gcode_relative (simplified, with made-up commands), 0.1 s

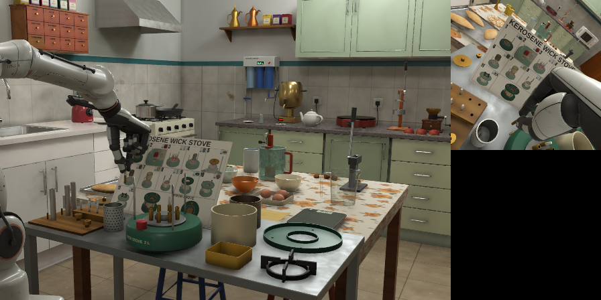R 571 -144 206, 3 0 -100, 90 -43 3, 0, tips 22 56 176, 24 78 178, 9 64 90, -14 60 80, -31 60 72. Base. Camera -844 -562 483, 99 8 -15, 8 -100 1

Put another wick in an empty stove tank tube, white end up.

G91 G1 X-11.7 Y-11.8 Z9.7 A-0.1 B-0.1 C3.6 S0.0
